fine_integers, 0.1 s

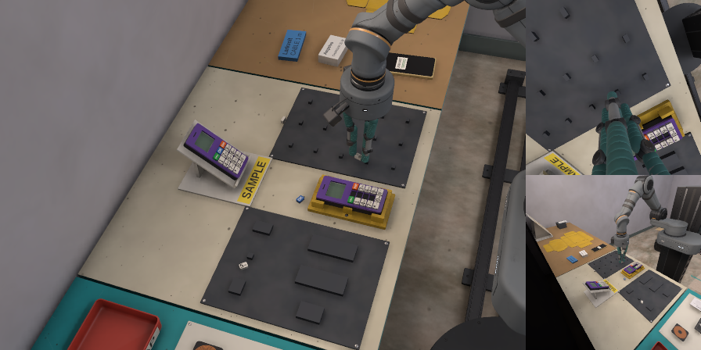R 443 -171 823, 1 -1 -100, -98 -18 -1, 19. Camera 265 735 1830, 27 -59 -76, -94 -34 -7
44341,-17085,82340,-24158,20070,-249,1914

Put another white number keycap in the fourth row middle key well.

42500,-13472,83444,-19610,24565,-92,1619
